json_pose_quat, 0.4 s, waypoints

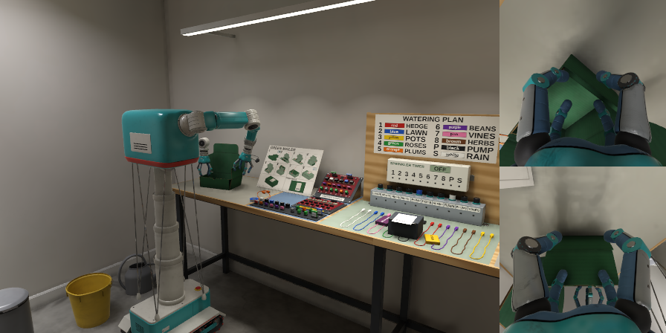R 508 -159 975, -7 30 -95, -84 50 22, 80, tips 0 -47 123, 48 0 124, 0 47 123, -46 0 123. L 423 108 935, -2 -1 -100, -16 99 -1, 56, tips 0 35 123, 35 0 123, 0 -34 123, -35 0 123. Base. Camera -1204 -1672 1454, 75 63 -20, 64 -77 -2
{"right": {"position": [0.508, -0.159, 0.975], "rotation": [0.043, -0.475, 0.866, 0.152], "gripper": 0.080, "thumb": [0.000, -0.047, 0.123], "index": [0.048, 0.000, 0.124], "middle": [0.000, 0.047, 0.123], "ring": [-0.046, 0.000, 0.123]}, "left": {"position": [0.423, 0.108, 0.935], "rotation": [0.011, 0.079, -0.997, 0.004], "gripper": 0.056, "thumb": [0.000, 0.035, 0.123], "index": [0.035, 0.000, 0.123], "middle": [0.000, -0.034, 0.123], "ring": [-0.035, 0.000, 0.123]}, "base": [0.000, 0.000, 0.000]}

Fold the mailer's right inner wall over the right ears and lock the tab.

{"right": {"position": [0.495, -0.095, 0.953], "rotation": [0.034, -0.477, 0.870, 0.119], "gripper": 0.081, "index": [0.047, 0.000, 0.124], "ring": [-0.047, 0.000, 0.123]}, "left": {"position": [0.421, 0.108, 0.921], "rotation": [0.002, 0.081, -0.997, 0.003], "index": [0.050, 0.000, 0.126], "ring": [-0.034, 0.000, 0.123]}}
